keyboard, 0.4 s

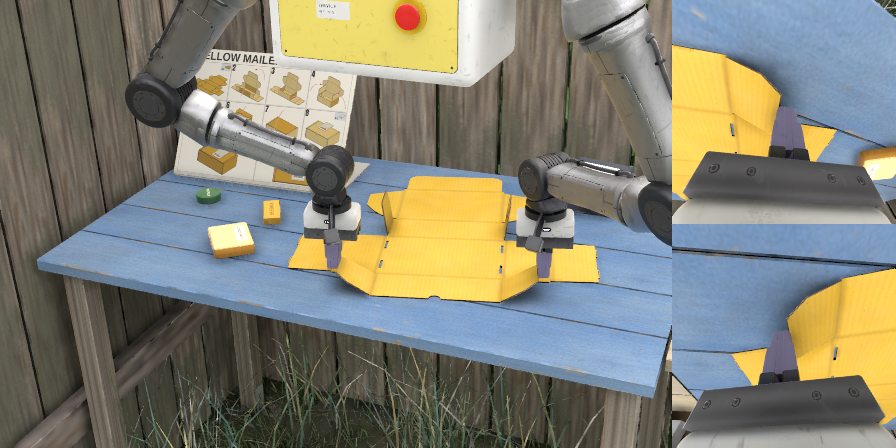R 325 823 1485, 1 100 -1, -98 1 18, 0. L -42 824 1554, -1 100 0, -98 -1 19, 0. Base. Camera 871, -2 44 90, 100 5 0

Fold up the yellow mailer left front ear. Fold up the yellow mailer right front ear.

R> d13 f30 s2 L> a14 f30 w2
